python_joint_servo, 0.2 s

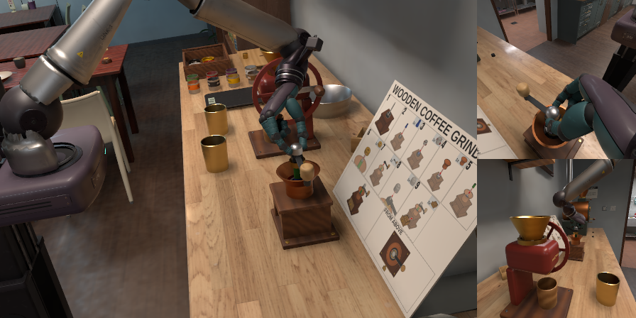R joints -18 53 -11 72 152 -90 7, 563 -55 1109, 22 -54 -81, -92 -38 0, 10, tips 15 28 124, 15 63 125, 6 44 66, -10 42 59, -21 39 54. Torso joints 834. Base. Camera 388 -912 1555, 6 88 -47, 98 -13 -12
arm.servo_j([-0.309, 0.917, -0.193, 1.258, 2.648, -1.575, 0.126])
arm.gripper.move(0.010)
arm.move_thumb(0.015, 0.028, 0.124)
arm.move_index(0.015, 0.063, 0.125)
arm.move_middle(0.006, 0.044, 0.066)
arm.move_ring(-0.010, 0.042, 0.059)
arm.move_little(-0.021, 0.039, 0.054)
torso.move(0.834)
base.move(0.000, 0.000, 0.000)

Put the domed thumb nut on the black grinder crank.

arm.gripper.move(0.014)
arm.move_thumb(0.015, 0.025, 0.124)
arm.move_index(0.015, 0.066, 0.125)
arm.move_little(-0.020, 0.038, 0.054)
